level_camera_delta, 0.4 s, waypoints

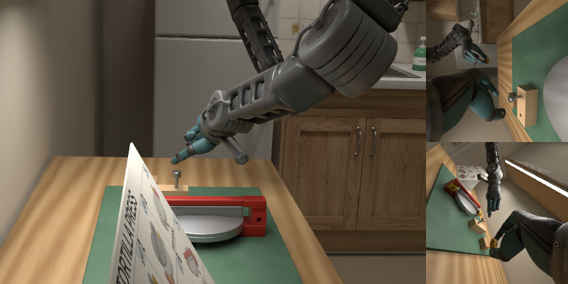R 31 368 1484, -61 77 -21, -35 -49 -80, 11, tips 15 28 124, 16 62 125, 7 45 63, -10 42 56. L -50 372 1296, -73 62 31, -38 2 -93, 20, tips 15 -22 124, 15 -72 126, 7 -44 74, -10 -41 66. Base. Camera 496, 1 25 97, 100 -4 0

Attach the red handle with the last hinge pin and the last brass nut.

R500500500500500500489t502517495i503483494m500500500r500500500 L491502512498511500501t500500500i500500500m500500500r500500499 B500500500
